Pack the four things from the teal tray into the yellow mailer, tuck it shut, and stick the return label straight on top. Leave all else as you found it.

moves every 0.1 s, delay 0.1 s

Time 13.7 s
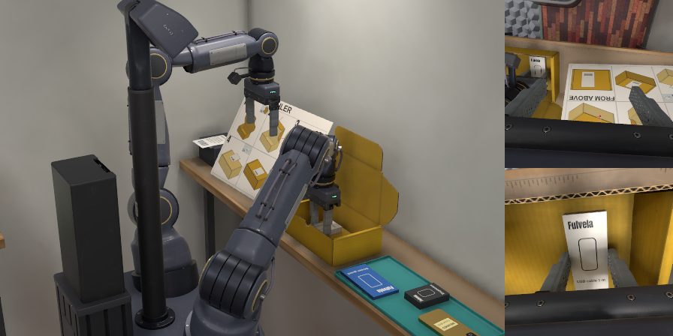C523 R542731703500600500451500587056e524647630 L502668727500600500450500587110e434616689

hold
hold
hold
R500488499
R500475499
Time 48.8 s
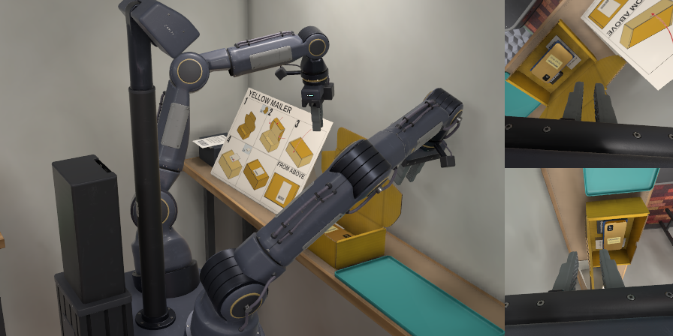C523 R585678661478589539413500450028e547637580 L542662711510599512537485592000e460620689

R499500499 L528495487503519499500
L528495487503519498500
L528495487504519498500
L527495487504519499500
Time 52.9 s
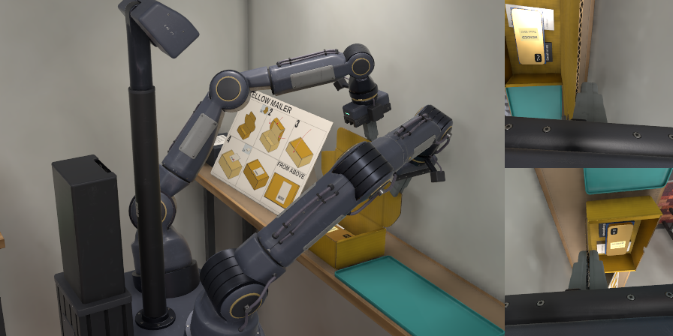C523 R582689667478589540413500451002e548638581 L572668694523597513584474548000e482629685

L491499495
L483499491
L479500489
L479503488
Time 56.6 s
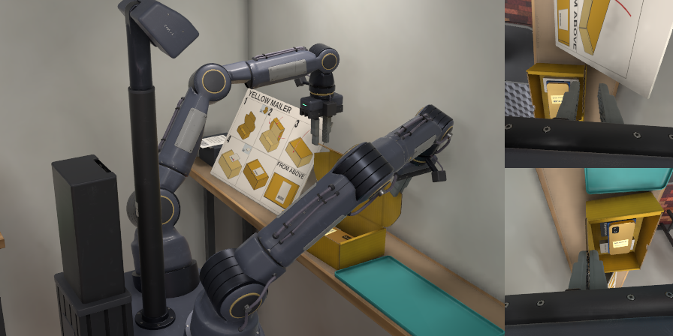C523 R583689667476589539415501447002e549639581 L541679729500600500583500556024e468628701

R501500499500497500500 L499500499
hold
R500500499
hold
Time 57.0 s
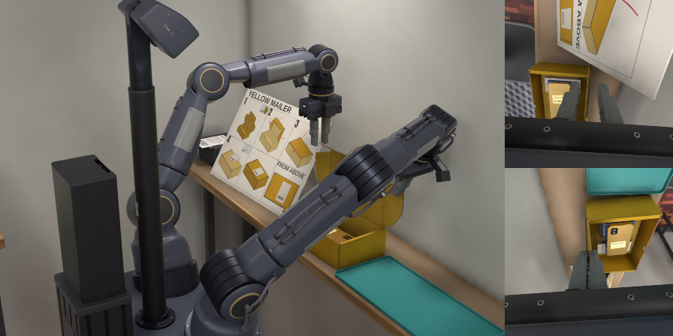C523 R583689667475589538417500444002e550640582 L541680728500600500583500556024e468628701

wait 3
L500499499
hold
L500499499
hold
hold
L498506500
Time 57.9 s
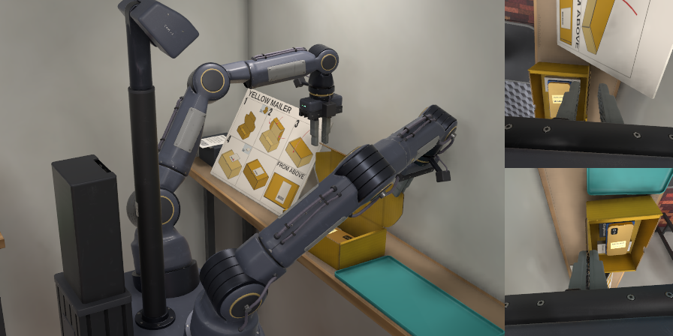C523 R583689667475589538417500444002e550640582 L541679728500600500583500556024e468629701

L498514500501499499500
L498517500
L499515500
L499510500
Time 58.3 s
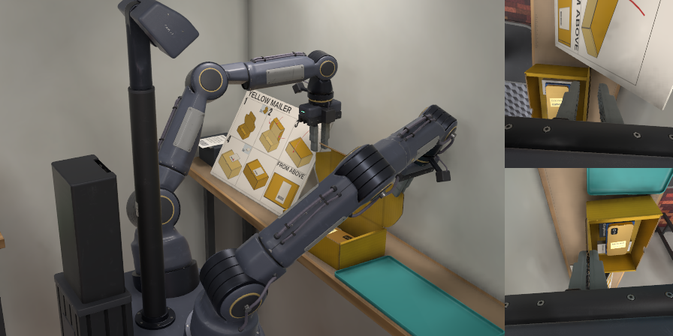C523 R583689667475589538417500444002e550640582 L541685729500600501583499556024e467628701

L499505499500500500476
L499502499
hold
hold
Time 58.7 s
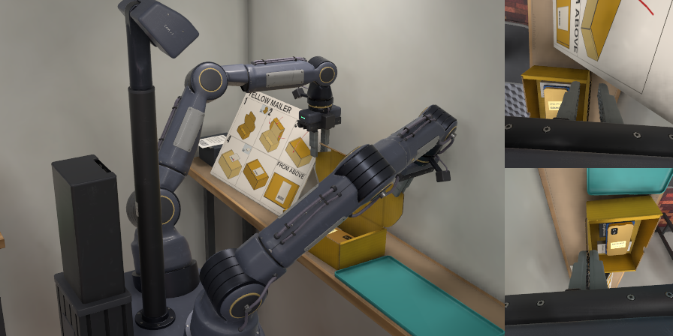C523 R583689667475589538417500444002e550640582 L541688729500600501583499556010e467628701

hold
hold
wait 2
R497500499499506500500 L497500498500494500500
R494500498499513500500 L494500496500487500500
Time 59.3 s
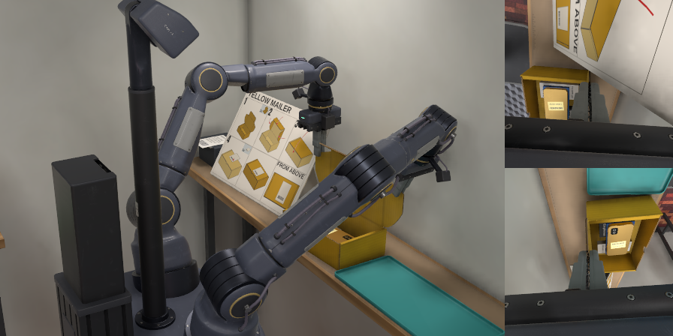C523 R583689667475589539417500445002e549639581 L541688729500600501582499557002e467628701

R492500497500516500500 L493499494500483500500
R492500497500517500500 L494498493500483500500
R492500498500517501500 L495499493500483500500
R492500498499517501500 L495499493500482500500
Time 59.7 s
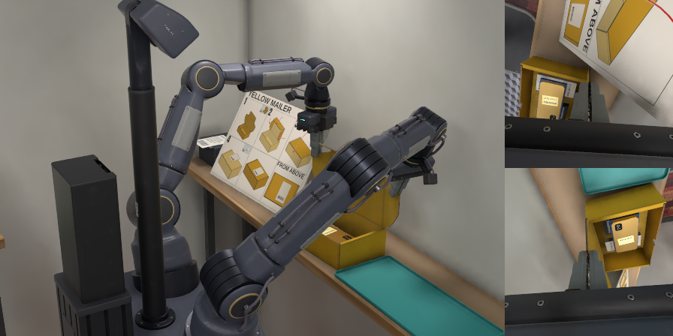C523 R581689665485589544406501467002e543633575 L539688727501600501566499575002e464626700

R492500499499517501500 L495499493500482500500
R491499499499517500500 L496499493500482500500
R491499499499517500500 L496499492500482501500
R491500500500517501500 L496498492500482501500
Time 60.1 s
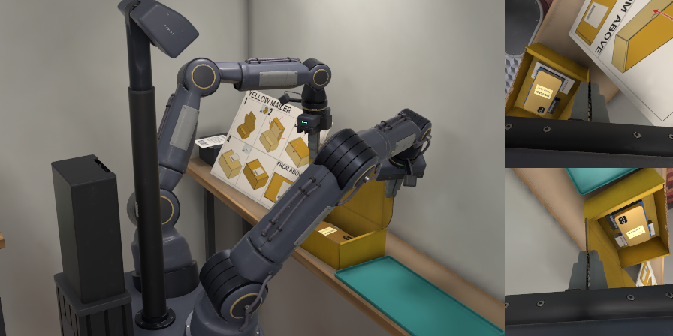C523 R578689665497589546400501492002e537627572 L537688724501600501544499590002e462624698

R492500501500517501500 L497498492500483500500
R492499501499517500500 L497499492500483500500
R492499501499517500500 L498499492500482500500
R492499502500517501500 L498499492500482500500
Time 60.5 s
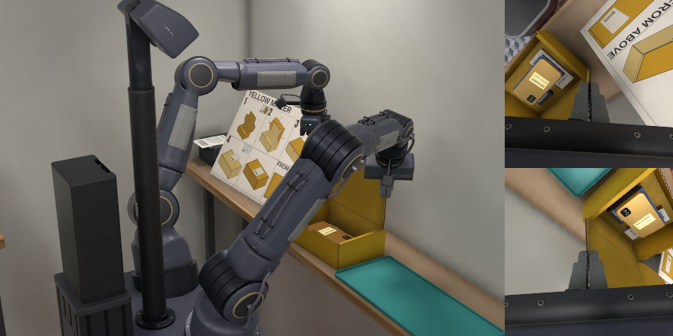C523 R576689665509589545402500518002e530623572 L536688721501600501520499598002e461623695

R492500502500517501500 L499498492500483500500
R493500502500515500500 L499499493499485500518
R494500502500510500500 L499499494499489500500
R496500501499506500500 L499499496500494500500
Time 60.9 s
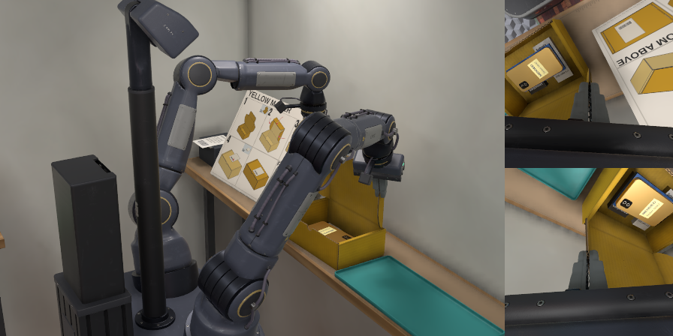C523 R573689666519589542409500541002e526620573 L536688718501600500496500600002e461622694

hold
hold
R498500500500500501500
hold
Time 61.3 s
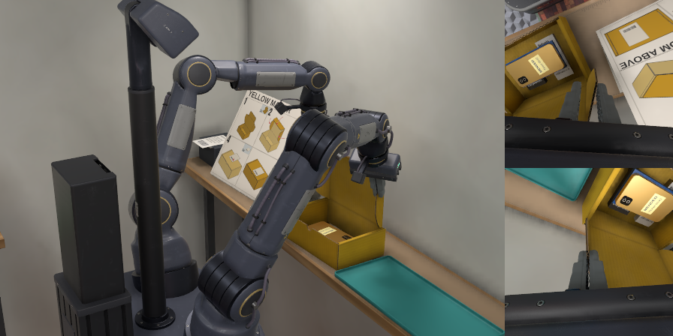C523 R573689666521589541410500544002e525620574 L536688718500600501493499600020e461622694

hold
hold
L499499495500504500500
R497499500499502501500 L499499491500510500500
R496499501499508501500 L499499490500515500500
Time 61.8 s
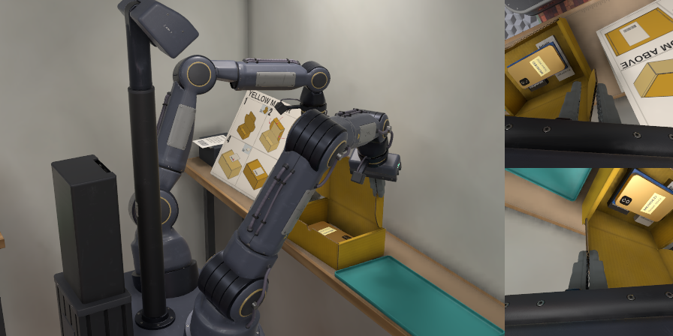C523 R573689666521589541411500546002e525620574 L535688716500600501500499600020e460621693

R494499503500513500500 L499499492500517500510
R493500504500516500500 L499499493500518500500
R493499505500518500500 L499499493499519500500
R493499505500518501500 L499499493499519499500
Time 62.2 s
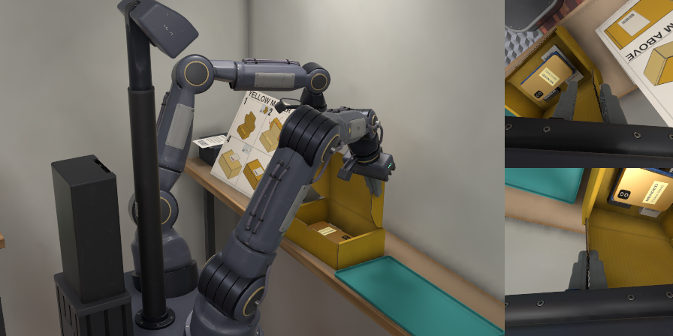C523 R571689667530589535424500566002e521618577 L535688713500600501526500597030e460621694

R493499505500517501500 L500500493498519498500
R492500505501517500500 L499500493498519497500
R492501504502516498500e494499511 L498501494499519496500
R490502502504513496500 L496503493500519495500
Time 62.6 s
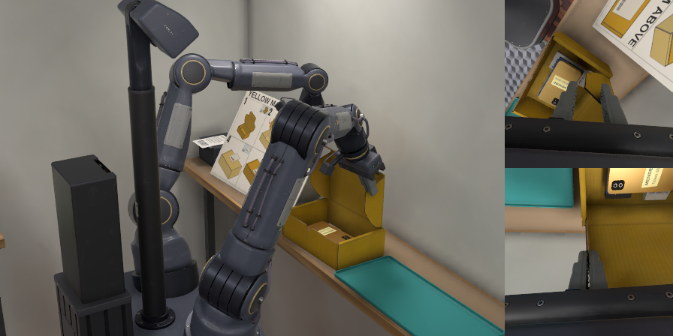C523 R568689669540588527444500583002e518617582 L535688711504600498551500586030e457621695

R489504499505509493500 L494505493501518494500
R488506496507505490500 L490507493503518494500
R487507494508501489500 L488508494505517493500
R487508493509499488500 L488510494506517493500
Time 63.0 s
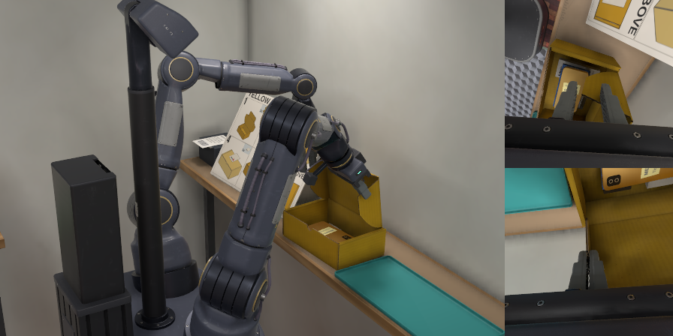C523 R564691667555577531452498588002e511614580 L531691709513599501572491569030e448619694

R487510493509499487500 L489511494507515494500
R488511494508500488500 L489511494506510494500
R488512494508499488500 L490512493506505493500
R488513494508499488500 L490512493505502493500
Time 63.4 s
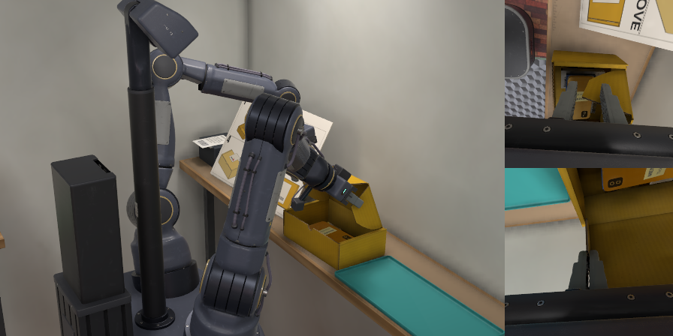C523 R560696664569560541452496587002e505613580 L527697707522597508580477555030e439617692

R489513494508499488500 L492512493504501493500
R491513494506497488500 L492512495504500494500
R494511495503494490500 L493510498503500495500
R496507496500492492500 L493506502502500497500
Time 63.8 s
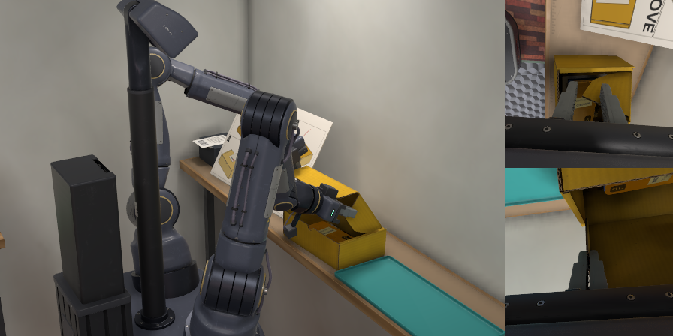C523 R557701662577541549447497585002e504614587 L524702705531594513578467553030e434616690

R498504496497492494500 L493502507
R499502498497495498500 L495500505500500499500
R499501499498497500500
hold
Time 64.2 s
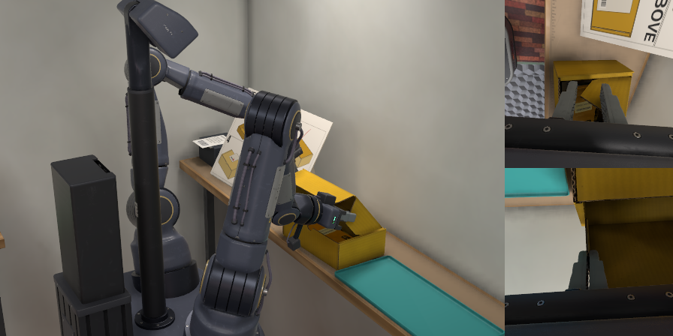C523 R557702661576538553442502581002e506614587 L522703707533594514577465553030e432616689

hold
L497490503
L494480507500500501500
L494470506499500505500
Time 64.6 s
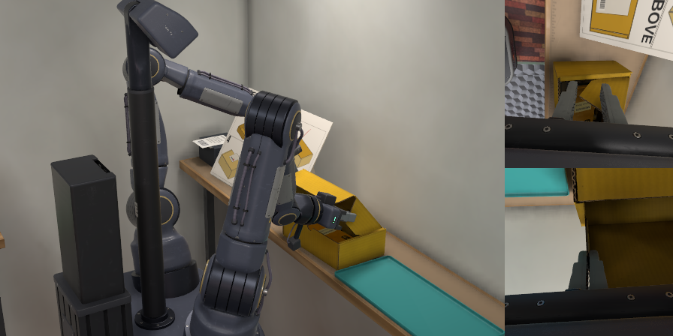C523 R557702661575538553441503581002e506614587 L521699709532594514577466553030e430616688

L496463501498500510524
L500459494497499513500
L505463487497499513500
L514476476497500510500
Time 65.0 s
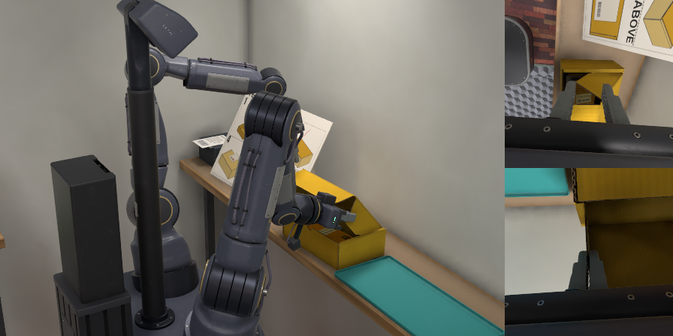C523 R557702661576538553441503581002e506614587 L521683707516598510581481555048e434616689

L523491466496500507500
L527499462496500506500
L528500462497500506500
L528500461497500505500
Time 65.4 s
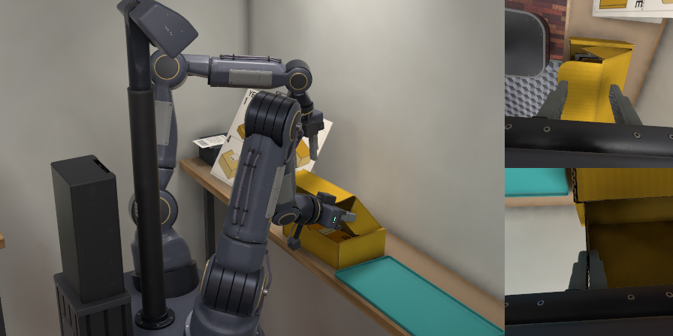C523 R557702661575538553441503581002e506614587 L532681693507600505583492555054e450617690

L527500462497500504500
L522503469497500504500
L517508477498500503500
L510513487
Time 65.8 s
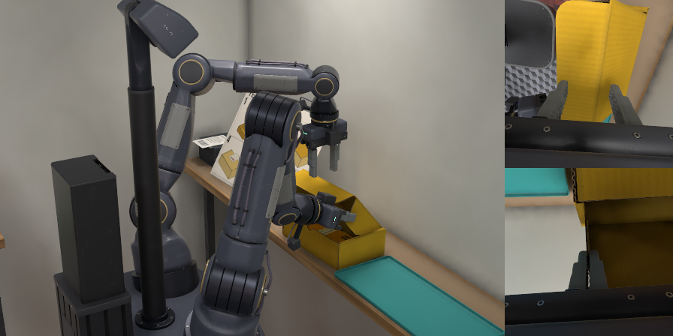C523 R557702661575538554441503581002e506614587 L542683679500600501583499556054e464621688

R499501500499499501512 L503516494
L500517498
L499515500
L499509500
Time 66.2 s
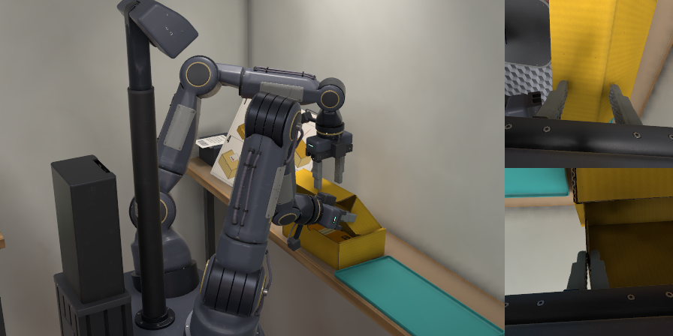C523 R556702661575539554441503581014e506614587 L543690678500600501583499556054e465621689

hold
hold
hold
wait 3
R491495493
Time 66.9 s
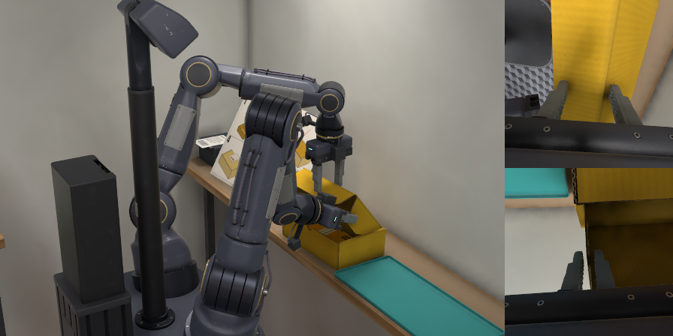C523 R556702661575539554441503580014e506614586 L543690678501600501583499556054e465621689

R484491487500501500486
R485490481500504502500
R494494479499507505500
R506498479499511509500
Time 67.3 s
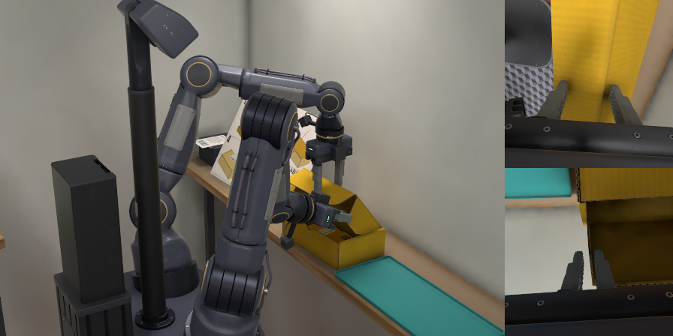C523 R552699655576541551444501583014e503612577 L543690678501600501583499556054e465621689

R515503480499513511500
R519504484500513513500
R519505487500513514500
R518504491501512515500
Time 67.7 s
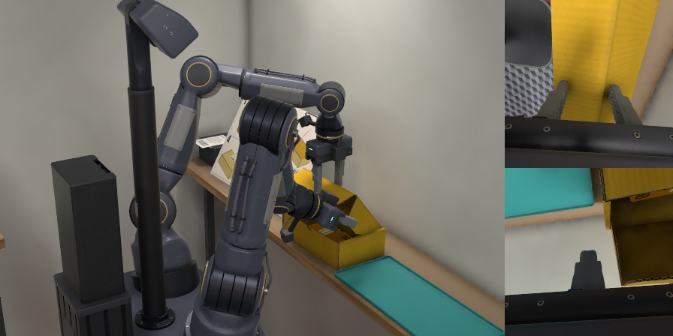C523 R558700648575554537460494591000e504612572 L543690678501600501583499556054e465621689

R517504495502510516500
R517504500502506517500
R516504504501502517500
R513503508501497517500
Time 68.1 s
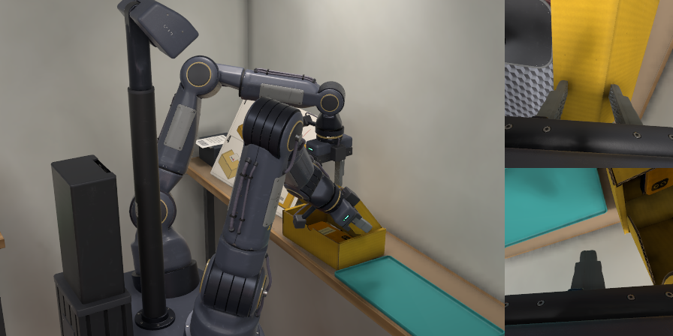C523 R566702646564571529474484595000e507613571 L543690678501600501583499556054e465621689

R511502512501493516500
R509501513501490515500
R509501514501488515500
R508500514501488515500
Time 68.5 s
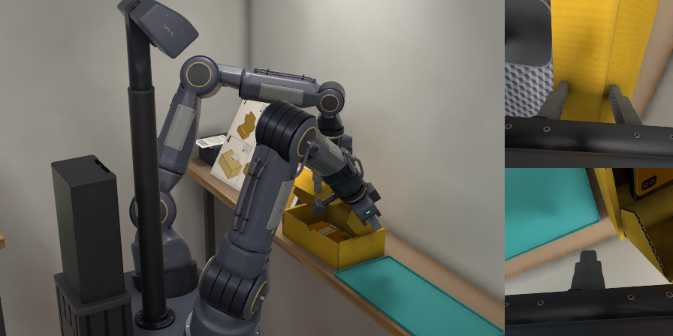C523 R571703652543583536469476592000e515616571 L543690678501600501583499556054e465621689

R507500513500488515500
R507500513500488515500
R507500514501488515500
R507500514501488515500
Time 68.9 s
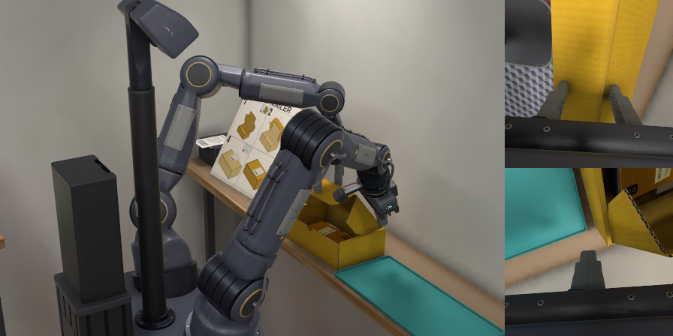C523 R575704657516590541460468586000e528622573 L543690678501600501583499556054e465621689

R507500513501488515500
R508500513501488515500
R507501514501489514500
R506505521501490513500
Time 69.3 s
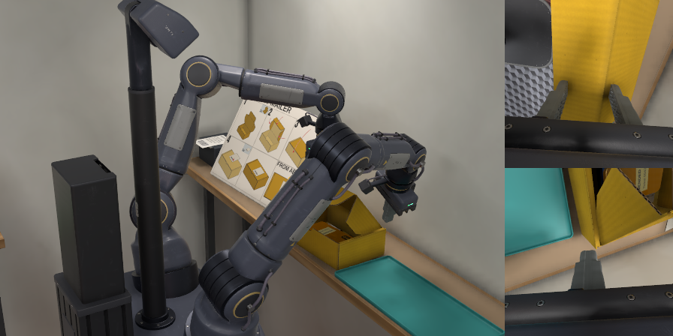C523 R579704663488590543454457577000e541631579 L543690678501600501583499556054e465621689

R504511528501492511500
R500518532501495506500
R496521531500498502500
R493521524
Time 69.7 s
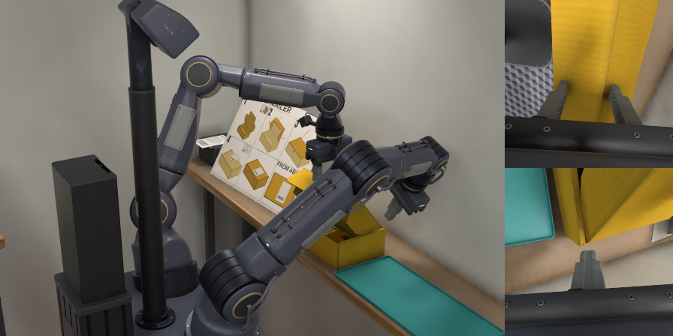C523 R580710675472586542452450572000e550643591 L543690678500600501583499556054e465621689

R491521515
R491520509
R492517507
R494510504
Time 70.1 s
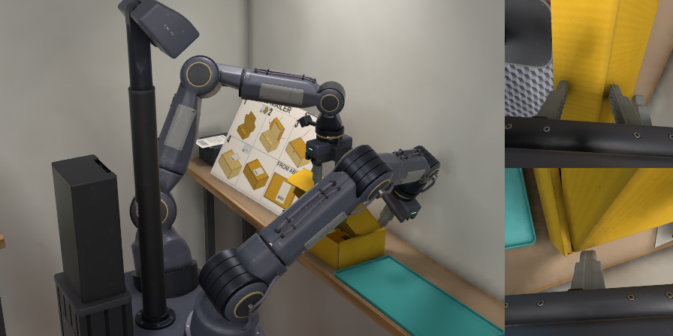C523 R577719682472587542452450572000e551646595 L543690678501600501583499556054e465621689

hold
hold
hold
L498505499501500498500
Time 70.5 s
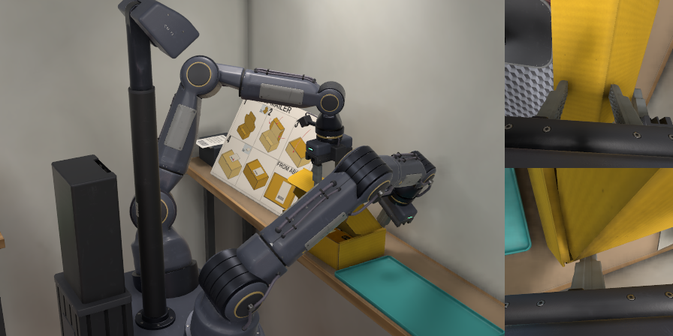C523 R576720683472587542452450572000e551646596 L543690678501600501583499556054e465621689

L498510499503500495500
L499513500504500494500
L501513501503500495500
L504514503503500496500
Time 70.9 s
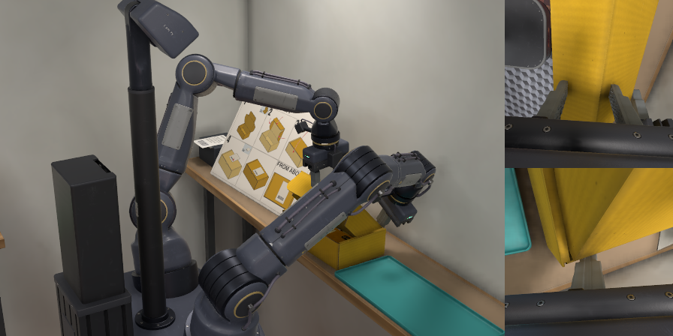C523 R576720683472587542452450572000e551646596 L543695678508600505583491555054e462620688

L506514504503500497500
L506515504503500496500
L505515504504500494500
L502514502505500492500
